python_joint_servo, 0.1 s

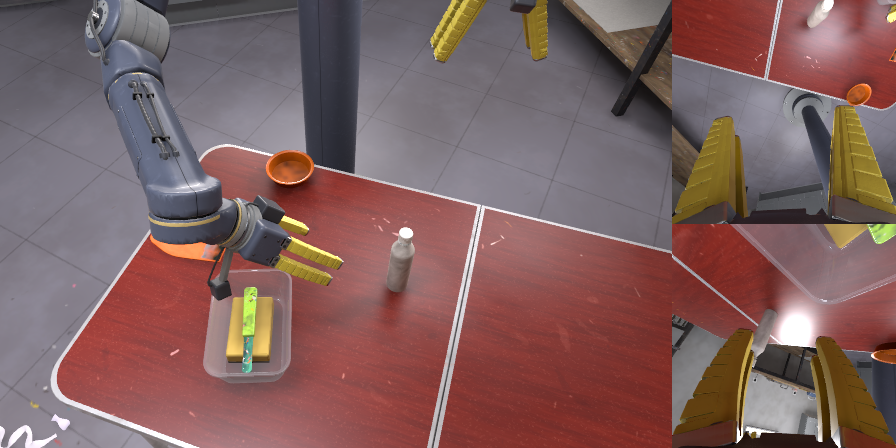R joints 55 11 -53 51 119 -99 104, 666 -6 124, -24 63 -74, -79 -57 -23, 76. L joints 87 51 -83 125 -128 117 -141, 470 240 353, 0 0 -100, 7 -100 0, 110. Camera 1117 35 778, -61 -1 -79, -2 100 0
right.servo_j([0.962, 0.198, -0.931, 0.881, 2.083, -1.728, 1.821])
right.gripper.move(0.076)
left.servo_j([1.511, 0.887, -1.444, 2.182, -2.235, 2.035, -2.463])
left.gripper.move(0.110)

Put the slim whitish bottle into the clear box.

right.servo_j([0.887, 0.218, -0.886, 0.956, 2.107, -1.601, 1.942])
right.gripper.move(0.075)
